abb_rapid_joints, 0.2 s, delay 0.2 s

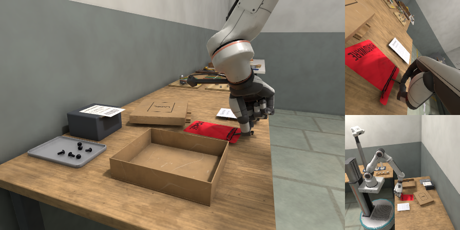R joints -9 31 123 -68 65 110, 460 -83 14, -24 -8 -97, 11 -99 5, 0, tips 24 57 154, 26 76 156, 9 64 89, -15 61 79, -31 59 72. Torso joints 500. Base. Camera 303 551 283, 54 -78 -33, -82 -57 1
MoveAbsJ [-8.9,30.6,122.9,-67.5,65.5,109.8], vmax, fine, tool0;
g_MoveTo 0.0;
Set_thumb [24.5,56.7,154.1];
Set_index [26.4,75.8,156.2];
Set_middle [9.5,64.3,88.8];
Set_ring [-14.6,61.0,79.1];
Set_little [-31.2,59.2,71.8];
Set_torso [500.0];
Set_base [0.0,0.0,0.0];

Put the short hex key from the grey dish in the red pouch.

MoveAbsJ [-9.1,30.2,123.8,-68.4,63.9,113.0], vmax, fine, tool0;
Set_thumb [25.1,60.0,152.3];
Set_index [27.0,71.9,154.2];
Set_middle [9.5,63.9,89.0];
Set_ring [-14.9,61.4,78.7];
Set_little [-30.4,58.9,72.3];
Set_base [-0.1,0.0,0.0];
